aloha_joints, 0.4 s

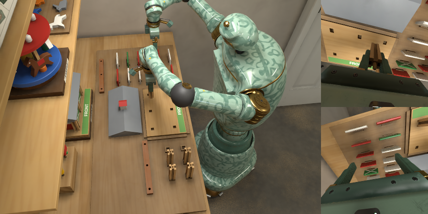R joints 130 62 -101 113 -114 121 -171, 444 -304 197, 0 0 -100, 0 100 0, 110. L joints 122 1 -104 80 143 -98 104, 487 -45 141, 0 1 -100, -1 -100 -1, 25. Torso joints 260. Base. Camera 540 874 1193, -7 -60 -80, -99 11 0
[2.126, 0.025, -1.819, 1.395, 2.499, -1.712, 1.809, 0.23, 2.270, 1.089, -1.771, 1.969, -1.989, 2.116, -2.991, 1.00, 0.260, 0.000, 0.000, 0.000]

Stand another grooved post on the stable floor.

[2.072, -0.119, -1.820, 1.214, 2.481, -1.712, 1.782, 0.14, 2.270, 1.090, -1.771, 1.969, -1.988, 2.116, -2.991, 1.00, 0.260, 0.000, 0.000, 0.000]
